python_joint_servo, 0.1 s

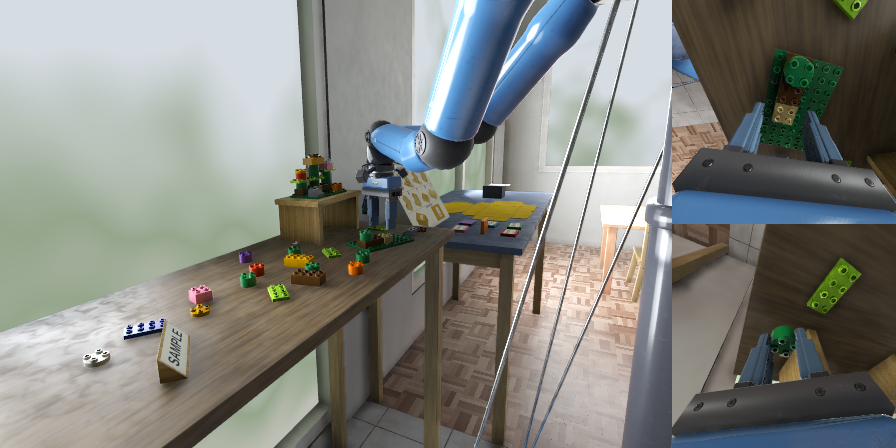R joints 9 34 58 10 -82 -50, 670 -269 970, 19 15 -97, -64 77 -1, 31. L joints -36 25 74 0 -99 -64, 492 -87 971, 1 0 -100, 98 -18 1, 50. Torso joints 828. Base. Camera -88 787 1198, 63 -75 -21, -77 -64 -4
right.servo_j([0.158, 0.597, 1.007, 0.183, -1.437, -0.866])
right.gripper.move(0.031)
left.servo_j([-0.634, 0.444, 1.287, -0.002, -1.725, -1.114])
left.gripper.move(0.050)
torso.move(0.828)
base.move(0.000, 0.000, 0.000)

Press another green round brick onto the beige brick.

right.servo_j([0.136, 0.475, 1.244, 0.173, -1.546, -0.802])
right.gripper.move(0.000)
left.servo_j([-0.602, 0.409, 1.382, 0.001, -1.788, -1.002])
